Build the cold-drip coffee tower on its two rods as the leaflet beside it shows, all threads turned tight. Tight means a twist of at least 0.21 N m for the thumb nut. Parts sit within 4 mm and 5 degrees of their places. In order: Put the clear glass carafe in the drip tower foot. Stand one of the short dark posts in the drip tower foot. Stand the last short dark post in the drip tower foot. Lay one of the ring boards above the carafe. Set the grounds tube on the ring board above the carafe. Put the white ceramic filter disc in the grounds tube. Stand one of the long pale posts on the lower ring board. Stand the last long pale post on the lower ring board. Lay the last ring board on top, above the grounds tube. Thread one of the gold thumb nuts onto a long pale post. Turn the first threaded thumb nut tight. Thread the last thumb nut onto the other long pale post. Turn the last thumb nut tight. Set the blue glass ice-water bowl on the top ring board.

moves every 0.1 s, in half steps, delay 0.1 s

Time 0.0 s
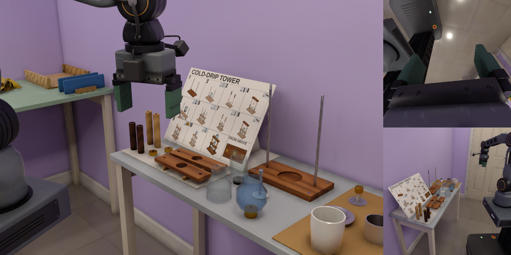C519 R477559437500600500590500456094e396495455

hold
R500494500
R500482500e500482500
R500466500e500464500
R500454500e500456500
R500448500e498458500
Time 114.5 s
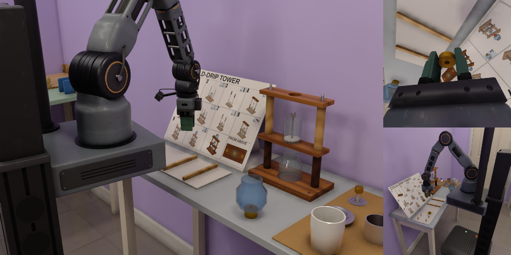C519 R495616581500600501515499599029e469494545

R563442444
R567440444
R568440446
R566440446
R568440446
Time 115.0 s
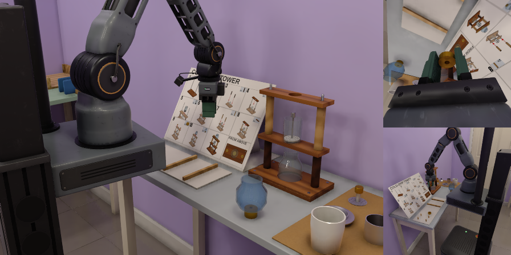C519 R513600565500600500515499599029e469487529

R568440446
R566440446
R566440446
R570442445
R570446447
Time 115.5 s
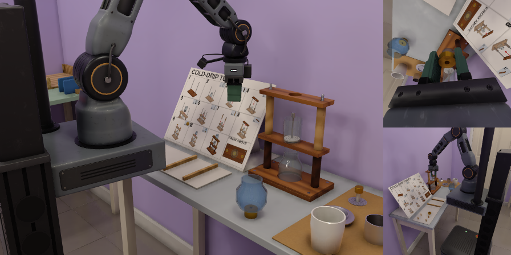C519 R531583550500600500515500599029e469484519

R574450448
R579456450
R585462451500500500500
R587468454
R592474458
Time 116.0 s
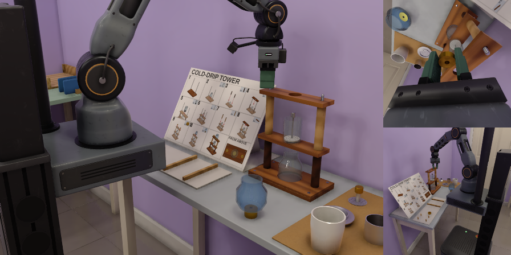C519 R554571536500600500515500599029e479488516

R592480460
R595486461
R593490463
R580502470
R563514477
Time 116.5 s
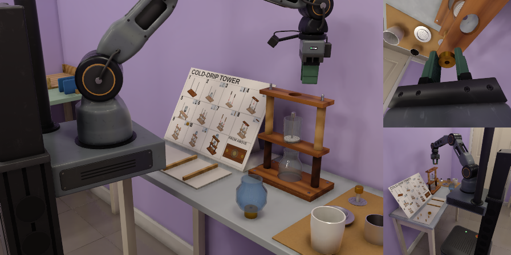C519 R579568526499600500515500599029e497502513

R538524487
R513528496
R502518500
hold
hold
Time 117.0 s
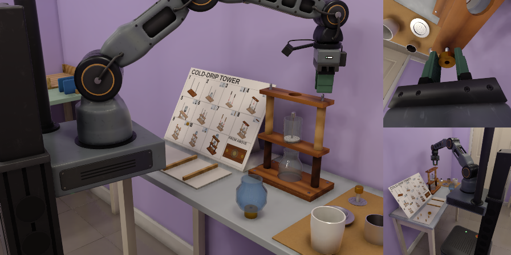C519 R584573524500600500515500599029e501507513

hold
R498504500
R500510500
R500510500
R500508500
R500506500
